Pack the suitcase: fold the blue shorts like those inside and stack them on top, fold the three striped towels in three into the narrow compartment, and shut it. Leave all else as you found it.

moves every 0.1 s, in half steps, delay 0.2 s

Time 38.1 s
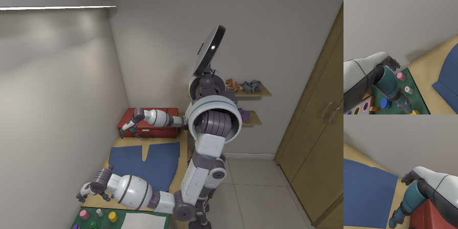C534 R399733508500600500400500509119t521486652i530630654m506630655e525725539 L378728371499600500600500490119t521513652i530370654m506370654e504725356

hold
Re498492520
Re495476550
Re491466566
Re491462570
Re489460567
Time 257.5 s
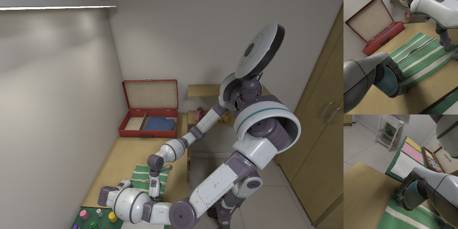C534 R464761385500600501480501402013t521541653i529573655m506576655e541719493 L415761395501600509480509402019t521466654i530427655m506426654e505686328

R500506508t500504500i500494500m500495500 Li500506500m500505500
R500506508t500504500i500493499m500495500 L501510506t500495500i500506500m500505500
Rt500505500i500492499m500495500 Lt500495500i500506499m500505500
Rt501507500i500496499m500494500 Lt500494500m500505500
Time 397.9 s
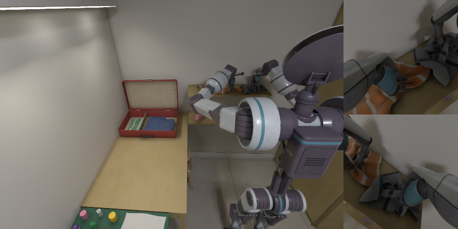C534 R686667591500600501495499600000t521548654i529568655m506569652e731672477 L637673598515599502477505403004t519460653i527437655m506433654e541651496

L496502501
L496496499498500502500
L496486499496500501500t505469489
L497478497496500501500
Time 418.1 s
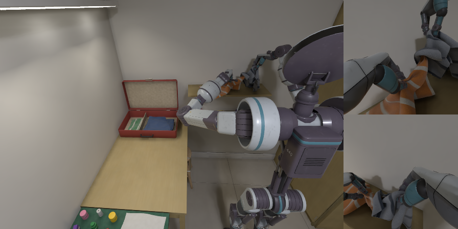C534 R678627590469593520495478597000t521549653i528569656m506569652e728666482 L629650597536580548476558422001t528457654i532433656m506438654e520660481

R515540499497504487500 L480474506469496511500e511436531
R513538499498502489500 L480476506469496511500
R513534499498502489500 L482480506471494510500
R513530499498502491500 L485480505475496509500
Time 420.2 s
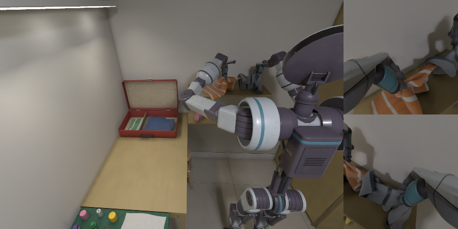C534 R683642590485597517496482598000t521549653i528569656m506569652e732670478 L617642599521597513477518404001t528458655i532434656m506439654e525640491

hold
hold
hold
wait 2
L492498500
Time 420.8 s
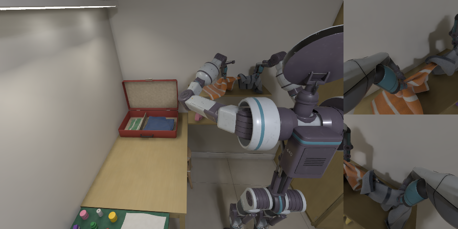C534 R683643590485597517495482598000t521549653i528569656m506569653e732670478 L616643599521597513477518404001t528457655i532434656m506439654e524640491

L487498501
L483498502
L481500502
L479500503
L477500503
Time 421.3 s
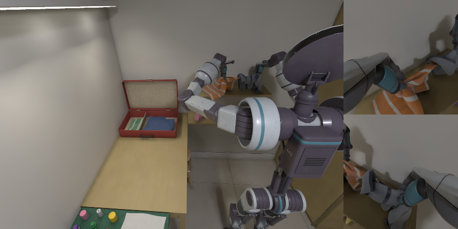C534 R683643590485597517495482598000t521549653i528569656m506569653e732670478 L614642599521597513477518404001t528457655i532434656m506439654e523640490

L479500503
L483500502
hold
hold
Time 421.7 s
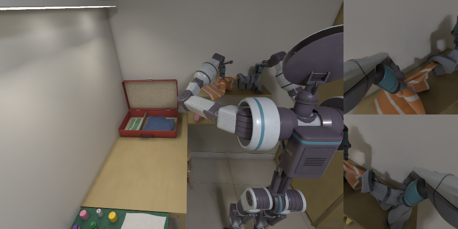C534 R682643590485597517495482598000t521549653i529569656m506569653e731670478 L612642599522597513477518404001t528457655i532434656m506439654e522640489

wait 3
L481500502
L474500505
L470500504
L470500504
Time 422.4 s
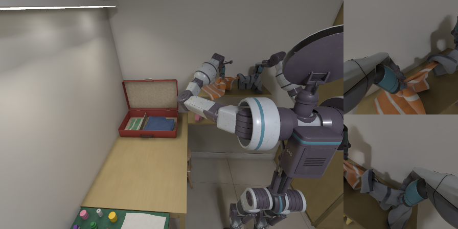C534 R682643590484597517495482598000t521549653i529569656m506569653e731670478 L611642599522597513477518404001t528457654i532434656m506439654e521640489

L474500505
hold
hold
hold
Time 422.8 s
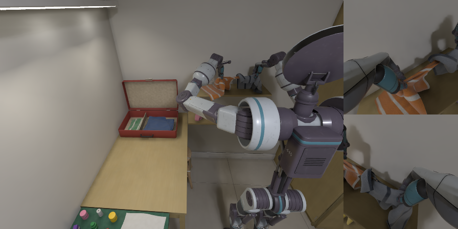C534 R681643590484597517495482598000t522549653i529569656m506569653e731670478 L609642599522597513477518404001t528457654i532434656m506439654e520640488

hold
L474500505e487490493
L468500505
Ri500477491 L466500505
L466502505
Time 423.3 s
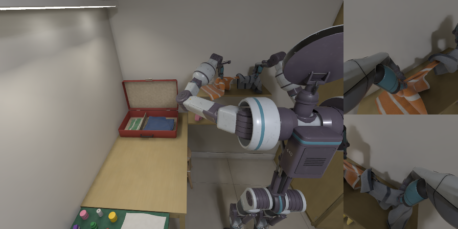C534 R681643590484597517495482598000t522549653i529569656m506569653e731670478 L608642599522597513477518404001t528457654i533434656m506439654e520640488

hold
hold
hold
hold
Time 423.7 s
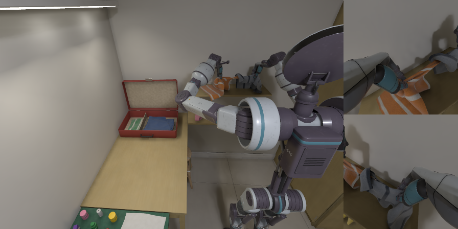C534 R681643590484597517495482598000t525551653i534571657m506569652e731670478 L606642600522597513477518404001t530457654i533433656m506439654e518639487

hold
R520498500
hold
L476500505
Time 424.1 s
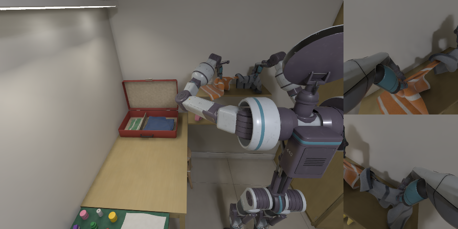C534 R681643590484597517495482598000t526551653i534571657m506569652e731670478 L606642599522597513477518404001t530457654i533433656m506439654e518639487

L470500504
L466500505
L466500505
L468500505
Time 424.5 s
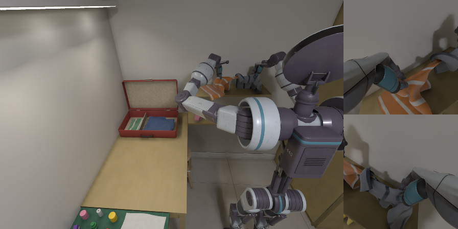C534 R681643590484597517495482598000t526551653i534571657m506569652e731670478 L604642600522597513477518404000t533455654i532433656m506439654e518639487

hold
hold
L479500503
hold
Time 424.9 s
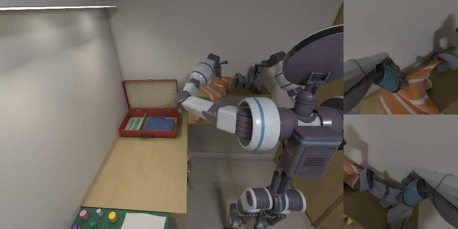C534 R681643590484597517495482598000t526551653i534571657m506569652e731670478 L603642600522597513477518404000t535454654i532433656m506441653e517639486

hold
L472500504
L466500505
L462500506
L464500506
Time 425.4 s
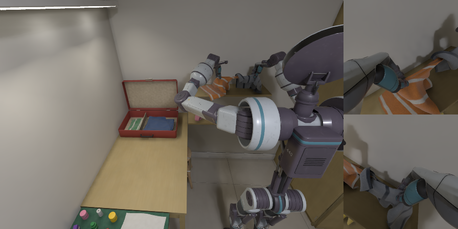C534 R681643590484597517495482598000t526551653i534571657m506569652e731670478 L602642600522597513477518404000t535453653i532433656m506442653e516639486

L468498505t490473489
hold
hold
hold
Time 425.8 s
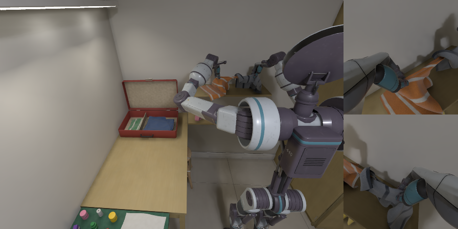C534 R680643590484597517495482598000t526552653i534572657m506569652e731670478 L600642600522597513476518404000t536452653i533432657m506443652e516639485

hold
hold
L470500506
L464500506
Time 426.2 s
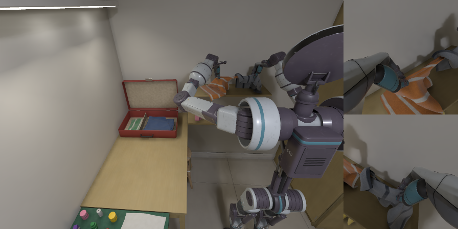C534 R680643590484597517495482598000t526552653i534572657m506569652e731670478 L600642600522597513476518404000t536452653i533432657m506443652e516639485

L462498506
Rt499526489 L462498506
L466498505
hold
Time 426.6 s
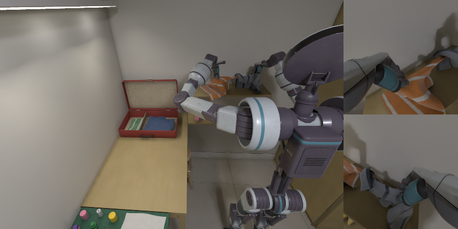C534 R680642590484597517495482598000t526552653i534572657m506569652e731670478 L598643600522597513476518404000t538451653i533431657m506443652e515640485

Rm500495498
hold
Ri494473489
hold
hold
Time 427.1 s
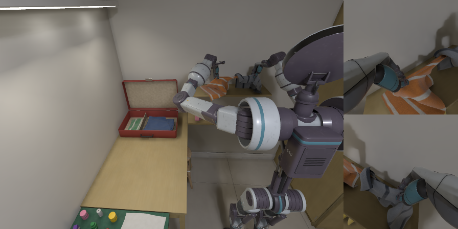C534 R680643590484597517495482598000t526552653i534572657m506568652e731670478 L597643600522597512476518404000t538451653i533430657m506444651e514640485

Ri491474490
hold
hold
Rt499525489i496471489
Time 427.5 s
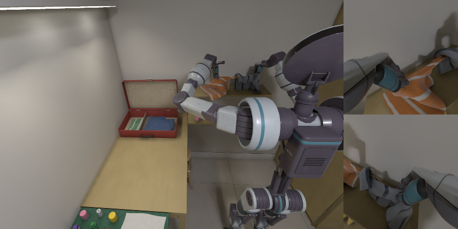C534 R681643590484597517495482598000t528553653i537573657m506567652e731670478 L597643600522597512476518404000t538451653i533430657m506444651e514640484

hold
hold
hold
hold
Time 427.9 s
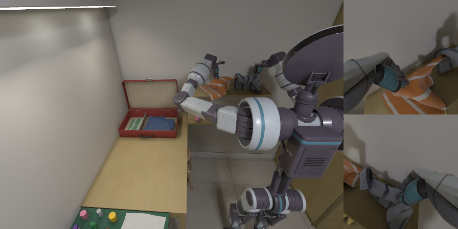C534 R681643590484597517494482598000t527553653i530574658m505567652e731670478 L597643600522597512476518404000t538451653i533430657m506444651e514640484

L476498505
hold
hold
hold
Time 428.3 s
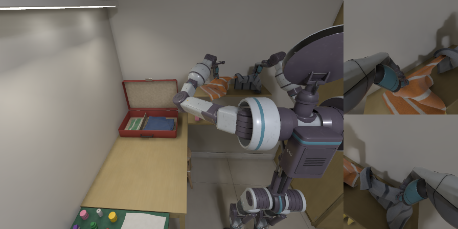C534 R681643590484597517494482598000t527552653i530574658m505567652e731670478 L597643600522597512476518404000t538451653i533430657m506444651e514640485

hold
hold
hold
hold
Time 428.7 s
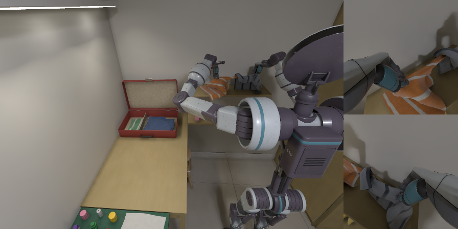C534 R681643590484597517494482598000t527552653i530574658m505567652e731670478 L597643600522597512476518404000t538451653i533430657m506444651e514640485

hold
hold
hold
hold
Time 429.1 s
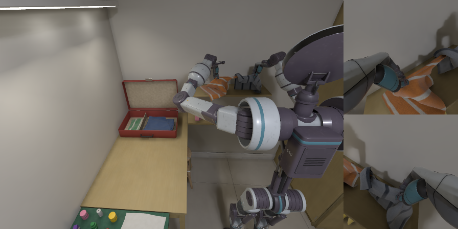C534 R681643590484597517494482598000t527552653i530574658m505567652e731670478 L597643600522597512476518404000t538451653i533430657m506444651e514640485

hold
hold
hold
hold
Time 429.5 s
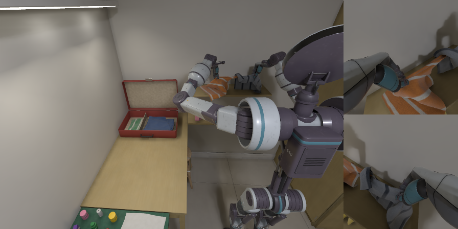C534 R681643590484597517494482598000t527552653i530574658m505567652e731670478 L597643600522597512476518404000t538451653i533430657m506444651e514640485

hold
hold
hold
hold
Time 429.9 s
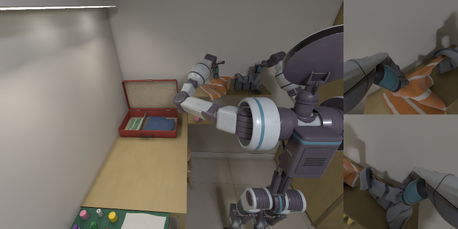C534 R681643590484597517494482598000t527552653i530574658m505567652e731670478 L597643600522597512476518404000t538451653i533430657m506444651e514640485

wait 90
R523492499501504496500 L487498503502498502500
R521486497 L502496502
R522478495503504495500 L518494500
R518474492506504493500 L531494497502500502500
R513472487506502493500 L542494495503500505500
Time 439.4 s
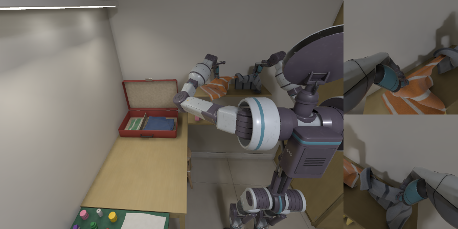C534 R681641590485597518495481598000t527552653i530574658m505567652e731669479 L599642600522597513476518405000t537451653i533430657m506444651e515640485

R508470483507500495500 L551492493503500503500e521492517
R503466476507498495500i500470489m501496499 L557488492503502503500
R499466467507498495500e520494494 L558486490503502503500
R497462458509496496500 L552478487505502503500
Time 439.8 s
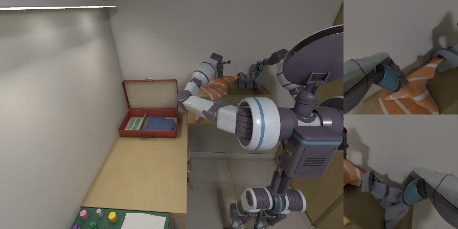C534 R683635587489597523495476597000t526553653i528574658m505567652e734668478 L610641599520597515476519405000t537451653i532431657m506444651e521639489

R496466452509496496500t500527488m500496498 L545476481505504503500
R495474450509496498500 L533472471507506506500
R494480454509496498500 L521466460509508506500
R495486460507498497500 L515462452509508504500
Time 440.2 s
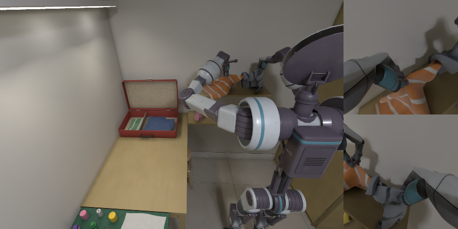C534 R683628579491595529492471595000t524552653i524574657m506567653e737668477 L620637597518597517474522406000t537451653i532431657m506444651e525637492

R494494464505498497500 L509464449509506504500
R495498466502498498500 L506470446509506506500
R497500467502498498500 L506476444507508506500e476486488
R498500465502498498500 L505482442507508506500
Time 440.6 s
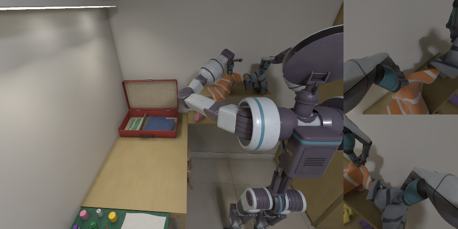C534 R681625569493594535489465593000t524552653i524574657m506567652e741671473 L623628586515596525467528410000t537451653i532431657m506444651e521635490

R496500462502498498500 L501488439507506504500
R495502458504498499500 L499496438506506501500
R496504456504498499500 L497500438504506499500
R495506458502498498500 L497504438503506497500
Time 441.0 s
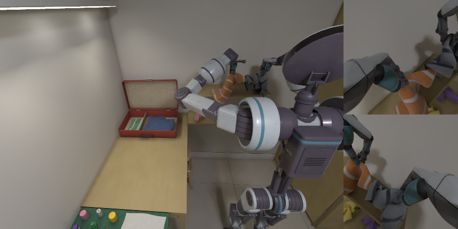C534 R681625561493593537488462592000t524552653i524574657m506567652e743674470 L624625573513595530462533414000t537451653i532431657m506444651e515635486

R495504458502498498500 L497506440503506497500
R496508462 L496510446502506498500
R497508469502498500500 L496508454502504498500e472502477
R497506477 L497508467
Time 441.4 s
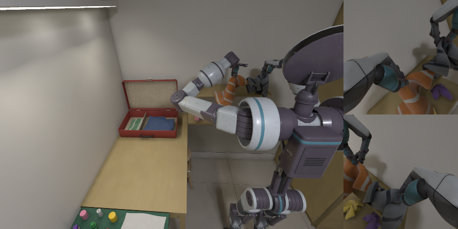C534 R680626553493592540486460591000t524552653i524574657m506567652e745677466 L624626561515593533459536416000t537451653i532431657m506444651e509637482

R499504485 L499506477500502500500
R499502494 L498504489
R500500498500500498500
R500500500 L500500500
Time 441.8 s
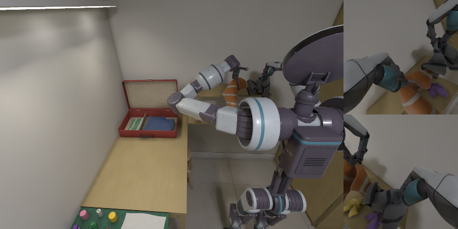C534 R679628547493591541485459590000t524552653i524574657m506567652e746679464 L623628553517593534458538418000t537451653i532431657m506445651e505638478

hold
hold
hold
R500498500
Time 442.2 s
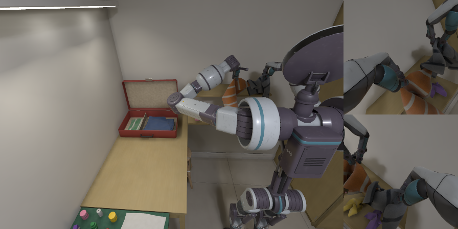C534 R679628547493591541485459590000t524552653i524574657m506567652e747679464 L623628553517593534458538418000t537451653i532431657m506445651e505638478

L500498502
R500498502
hold
hold
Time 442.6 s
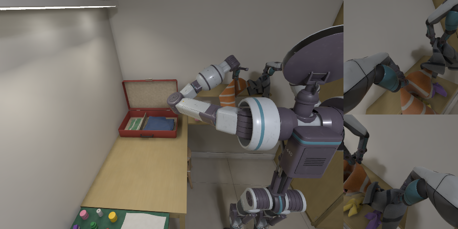C534 R679627547493591541485459590000t524552653i524574657m506567652e747679464 L623627553517593534458537418000t537451653i532431657m506445651e505638478

hold
hold
hold
hold
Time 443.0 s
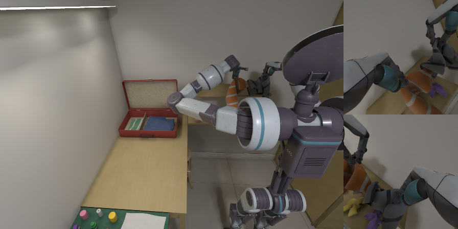C534 R679627547493591541485459590000t524552653i524574657m506567652e747679464 L623627553517593534458537418000t537451653i532431657m506445651e505637478

hold
hold
hold
hold
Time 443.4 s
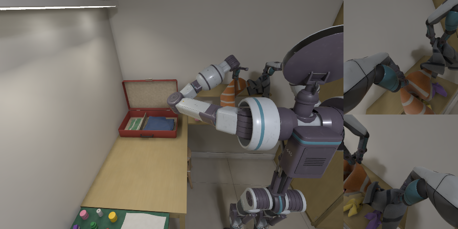C534 R679627547493591541485459590000t524552653i524574657m506567652e747679464 L623627553517593534458537418000t537451653i532431657m506445651e505637478

hold
hold
hold
hold
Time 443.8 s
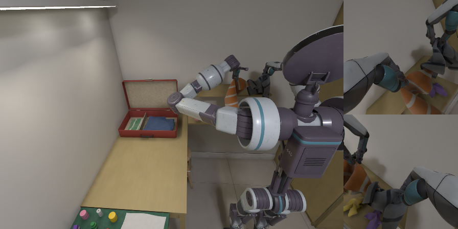C534 R679627547493591541485459590000t524552653i524574657m506567652e747679464 L623627553517593534458537418000t537451653i532431657m506445651e505637478

hold
hold
hold
hold
